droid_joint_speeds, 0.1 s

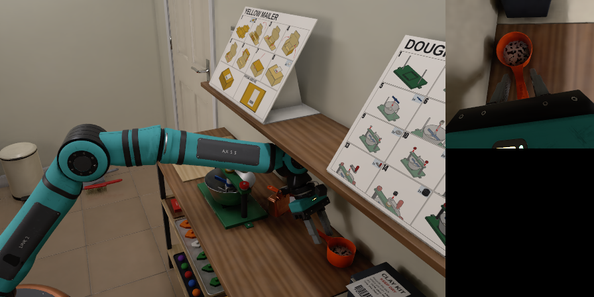R joints 6 35 70 -35 61 -106, 1028 -216 45, 23 -53 -82, -92 -39 0, 42. Base. Camera 557 -900 722, 23 86 -45, 96 -27 -2

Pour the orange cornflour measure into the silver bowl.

[0.00, 0.01, 0.00, 0.01, 0.01, -0.01, 0.98, 0.000, 0.000, 0.00]
